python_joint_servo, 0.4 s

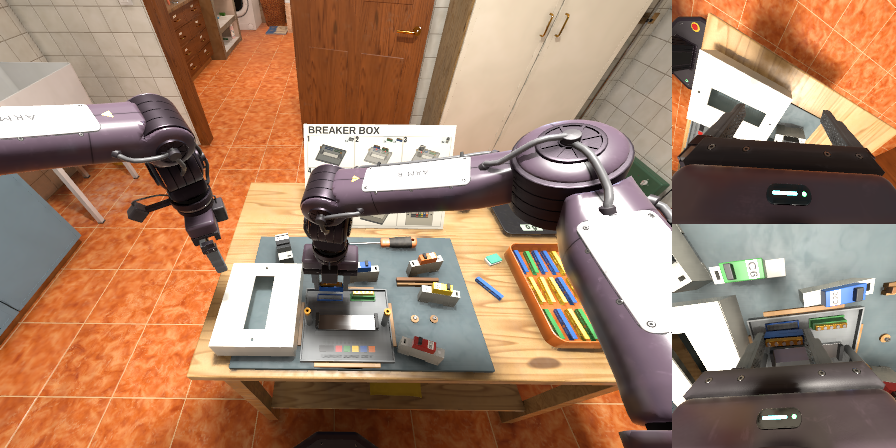R joints 96 5 -114 85 -68 8 -9, 468 17 78, 0 0 -100, -3 -100 0, 55. L joints 121 44 -130 99 -69 18 76, 504 264 172, 0 0 -100, 91 42 0, 110. Torso joints 751. Base. Camera 136 3 650, 67 1 -74, 1 -100 0
right.servo_j([1.682, 0.095, -1.981, 1.475, -1.182, 0.146, -0.154])
right.gripper.move(0.055)
left.servo_j([2.107, 0.761, -2.276, 1.729, -1.200, 0.319, 1.322])
left.gripper.move(0.110)
torso.move(0.751)
base.move(0.000, 0.000, 0.000)

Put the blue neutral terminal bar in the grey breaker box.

right.servo_j([1.657, 0.073, -1.996, 1.466, -1.159, 0.120, -0.170])
right.gripper.move(0.045)
